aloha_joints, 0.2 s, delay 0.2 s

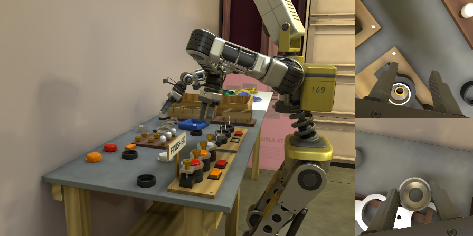R joints 91 42 -106 74 -90 40 8, 645 -227 77, 53 25 -81, 43 -90 1, 46. L joints 113 20 -112 120 -87 78 136, 356 67 112, 17 15 -97, 64 -77 0, 47. Torso joints 410. Base. Camera 65 1339 417, 30 -93 -22, -95 -31 0
[1.969, 0.346, -1.948, 2.093, -1.514, 1.356, 2.382, 0.43, 1.594, 0.731, -1.846, 1.285, -1.569, 0.704, 0.142, 0.42, 0.410, 0.000, 0.000, 0.000]

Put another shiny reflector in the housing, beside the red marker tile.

[1.873, 0.520, -1.963, 1.803, -1.463, 1.314, 1.817, 0.43, 1.645, 0.949, -1.852, 1.658, -1.497, 0.757, -0.081, 0.40, 0.411, 0.000, 0.000, 0.000]
